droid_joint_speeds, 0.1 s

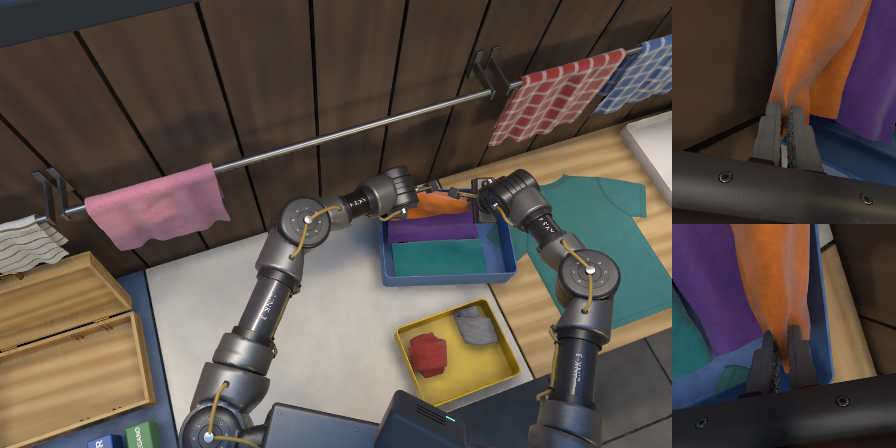R joints 91 14 -108 55 -56 -1 31, 744 -171 99, 38 9 -92, 90 22 39, 10. L joints 93 -3 -112 57 -58 -10 73, 721 33 110, 48 -1 -88, -86 -21 -47, 8. Torso joints 695. Camera 82 76 1284, 41 8 -91, 19 -98 0

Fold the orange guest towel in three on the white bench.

[-0.04, -0.04, -0.02, -0.10, -0.05, 0.09, -0.04, 0.95, -0.02, 0.02, -0.02, 0.14, -0.02, 0.03, 0.12, 0.95, 0.006]
